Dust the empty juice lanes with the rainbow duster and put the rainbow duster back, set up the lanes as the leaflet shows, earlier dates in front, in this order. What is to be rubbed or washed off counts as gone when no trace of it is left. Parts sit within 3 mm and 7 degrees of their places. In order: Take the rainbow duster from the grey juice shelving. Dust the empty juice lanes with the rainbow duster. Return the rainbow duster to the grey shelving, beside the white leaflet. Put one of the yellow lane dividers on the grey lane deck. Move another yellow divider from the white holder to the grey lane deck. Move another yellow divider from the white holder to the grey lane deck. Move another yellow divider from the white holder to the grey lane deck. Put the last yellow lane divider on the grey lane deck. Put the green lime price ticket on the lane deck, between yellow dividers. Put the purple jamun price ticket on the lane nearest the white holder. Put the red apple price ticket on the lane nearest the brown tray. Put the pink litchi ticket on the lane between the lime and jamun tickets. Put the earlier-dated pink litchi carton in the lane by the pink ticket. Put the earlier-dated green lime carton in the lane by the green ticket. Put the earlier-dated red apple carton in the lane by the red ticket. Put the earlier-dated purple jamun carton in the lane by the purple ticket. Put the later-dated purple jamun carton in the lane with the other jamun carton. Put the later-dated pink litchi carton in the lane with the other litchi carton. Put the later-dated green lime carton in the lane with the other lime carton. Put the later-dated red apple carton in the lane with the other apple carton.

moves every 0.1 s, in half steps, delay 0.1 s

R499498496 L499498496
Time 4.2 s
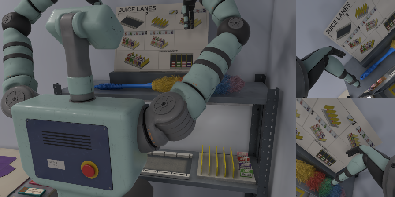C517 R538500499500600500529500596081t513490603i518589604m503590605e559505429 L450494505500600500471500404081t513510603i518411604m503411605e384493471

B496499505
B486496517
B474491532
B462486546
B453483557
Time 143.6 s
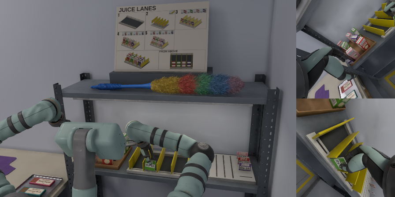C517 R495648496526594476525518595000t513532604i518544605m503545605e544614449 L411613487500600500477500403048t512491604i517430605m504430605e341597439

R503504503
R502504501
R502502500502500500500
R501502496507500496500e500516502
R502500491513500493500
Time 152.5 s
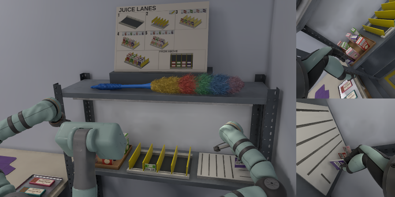C517 R593645490535593488524503597000t511530604i517541605m504545605e584619401 L412613487500600500477500403048t512491604i517430605m504430605e341597439

R397484476491500506500
R393486475492500508500
R395488474492500508500
R394492472491498506500
R392494473491498506500
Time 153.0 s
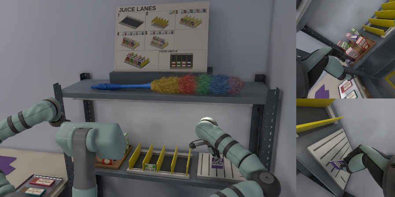C517 R566641484530594481524512596000t511530604i518541605m504545605e581617407 L412613486500600500477500403048t512491604i517430605m504430605e341597439

R395494476491500506500
R397496482493500506500
R402500493495500505500t504512496i500497499m500497499
R410504504495502505500
R429508511
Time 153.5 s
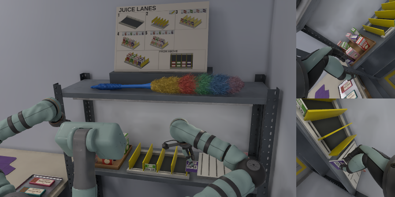C517 R537641480526593476522518596000t511530604i518541605m504545605e575613420 L412613487500600500477500403048t512491604i517430605m504430605e341597439

R450512516499502502500
R479518524
R500520527
R506512515
R503502503
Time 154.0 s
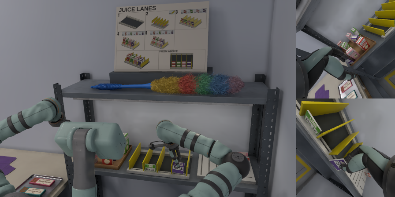C517 R526646486525593473523521595000t512531604i518542605m503545605e568614430 L411613487500600500477500403048t512491604i517430605m504430605e341597439

hold
hold
hold
hold
hold
R501496498
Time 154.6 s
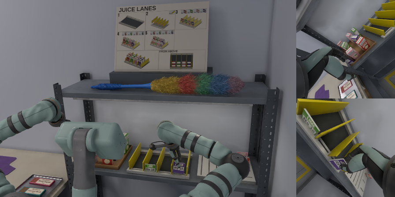C517 R527646486524593474523521595000t512531604i518542605m503545605e568615430 L411613487500600500477500403048t512491604i517430605m504430605e341597438

hold
hold
hold
R500498498503506497500
R500498500508512492500
R500498500510514491500
